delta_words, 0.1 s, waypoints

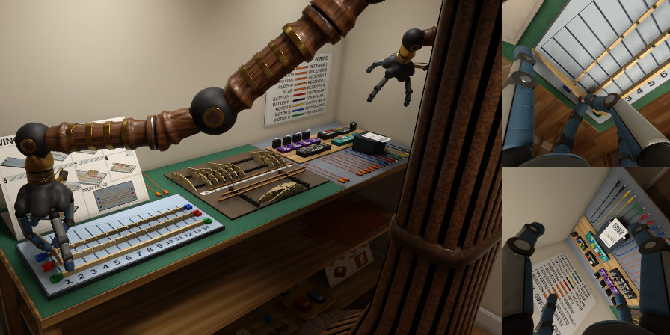R 608 390 1828, -2 77 64, -75 41 -51, 195, tips 0 -110 179, 109 0 179, 0 109 179, -109 0 179. L -477 646 925, 0 100 0, 73 0 68, 0, tips 0 8 178, 128 0 172, 0 -8 179, -115 0 177. Base. Camera 1483, 2 40 92, 100 -5 0

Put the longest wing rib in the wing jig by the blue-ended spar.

R right 0 tipaway 0t500500500i500500500m500500500r500500500 L right 2 down 13 away 1 tipnear 1 cw 2 tipleft 2 open 1t500471478i502500498m501544460r499500500 B500499500
